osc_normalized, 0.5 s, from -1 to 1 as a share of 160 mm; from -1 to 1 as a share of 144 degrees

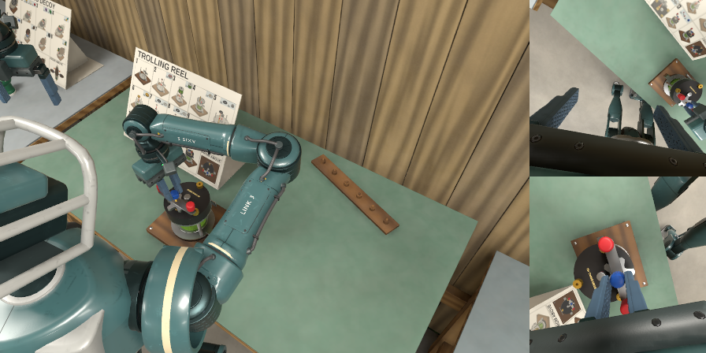R 370 -88 196, -10 -15 -98, -82 57 0, 21. L 438 208 415, 0 0 -100, 0 -100 0, 110. Base. Camera -223 -403 990, 64 9 -77, 11 -99 -3

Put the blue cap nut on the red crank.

[-0.002, 0.002, -0.091, 0.000, 0.000, 0.000, 0.80, 0.000, 0.000, 0.000, 0.000, 0.000, 0.000, -1.00, 0.000, 0.000, 0.000]
